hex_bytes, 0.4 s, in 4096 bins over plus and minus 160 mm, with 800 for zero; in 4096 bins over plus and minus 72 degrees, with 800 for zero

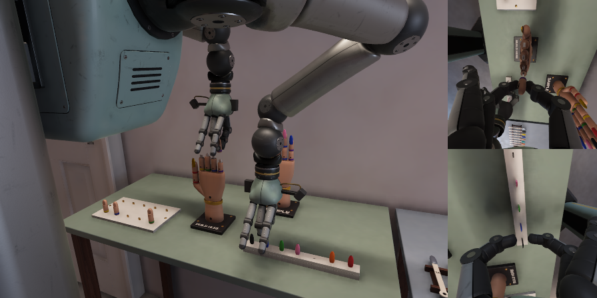R 88 406 637, -3 100 -7, -44 -8 -90, 17, tips 0 -18 129, 23 102 129, 0 16 131, -23 102 129. L -22 213 793, -6 100 -7, 47 9 88, 6, tips 0 12 143, 23 -84 143, 0 -11 146, -23 -78 145. Base. Camera 473, -1 27 96, 100 5 0

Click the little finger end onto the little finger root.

800800800800800800DDA8008008008008008008008008008008008007F48098CA8068107EFFFF800800800800800800800800800800800800800800800
